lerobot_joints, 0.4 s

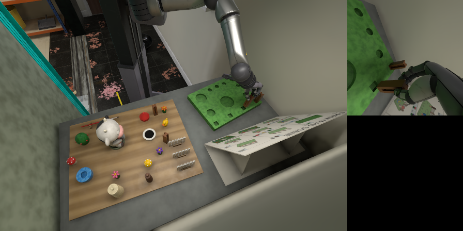R joints 103 -7 -48 82 -62 58 42, 590 -320 113, 22 -22 -95, 77 64 3, 14, tips 12 26 104, 20 53 105, 5 54 105, -8 36 48. Torso joints 826. Base. Camera 309 -852 702, -8 53 -84, 99 17 1
{"j1.pos": 103.2, "j2.pos": -6.7, "j3.pos": -48.5, "j4.pos": 81.6, "j5.pos": -61.6, "j6.pos": 58.5, "j7.pos": 42.4, "grip.pos": 18, "thumb_x.pos": 11.9, "thumb_y.pos": 26.4, "thumb_z.pos": 104.2, "index_x.pos": 19.5, "index_y.pos": 53.1, "index_z.pos": 105.3, "middle_x.pos": 5.2, "middle_y.pos": 53.6, "middle_z.pos": 105.1, "ring_x.pos": -8.3, "ring_y.pos": 35.9, "ring_z.pos": 47.5, "t1.pos": 825.6, "forward.pos": 0.0, "left.pos": 0.0, "turn_left.pos": 0.0}

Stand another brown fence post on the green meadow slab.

{"j1.pos": 100.4, "j2.pos": -5.6, "j3.pos": -47.1, "j4.pos": 79.8, "j5.pos": -59.7, "j6.pos": 57.2, "j7.pos": 41.3, "grip.pos": 0, "thumb_x.pos": 12.6, "thumb_y.pos": 38.6, "thumb_z.pos": 101.0, "index_x.pos": 18.7, "index_y.pos": 46.6, "index_z.pos": 103.4, "middle_x.pos": 5.0, "middle_y.pos": 48.2, "middle_z.pos": 103.2, "ring_x.pos": -8.2, "ring_y.pos": 35.5, "ring_z.pos": 47.8, "t1.pos": 825.6, "forward.pos": 0.0, "left.pos": 0.0, "turn_left.pos": 0.0}
